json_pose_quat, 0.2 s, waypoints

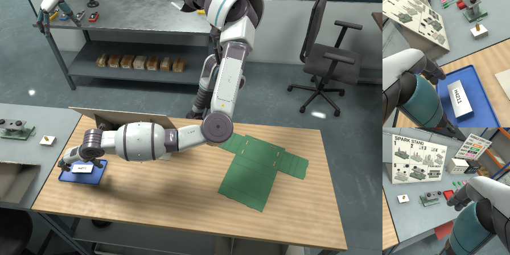R 641 -263 446, 0 0 -100, 100 0 0, 119, tips 21 -13 152, 30 130 154, 6 130 155. L 820 199 75, -4 -11 -99, -85 53 -3, 115, tips 22 9 153, 29 -126 154, 6 -126 154. Base. Camera 747 989 1042, -34 -56 -76, -84 54 -3
{"right": {"position": [0.641, -0.263, 0.446], "rotation": [0.001, 0.707, 0.707, -0.001], "gripper": 0.119, "thumb": [0.021, -0.013, 0.152], "index": [0.030, 0.130, 0.154], "middle": [0.006, 0.130, 0.155]}, "left": {"position": [0.820, 0.199, 0.075], "rotation": [0.043, 0.483, -0.874, 0.040], "gripper": 0.115, "thumb": [0.022, 0.009, 0.153], "index": [0.029, -0.126, 0.154], "middle": [0.006, -0.126, 0.154]}, "base": [0.000, 0.000, 0.000]}

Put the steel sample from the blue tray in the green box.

{"right": {"position": [0.642, -0.264, 0.446], "rotation": [0.000, 0.707, 0.707, 0.000]}, "left": {"position": [0.834, 0.167, 0.069], "rotation": [0.046, 0.467, -0.882, 0.043], "thumb": [0.021, 0.010, 0.153]}, "base": [-0.001, 0.000, 0.001]}
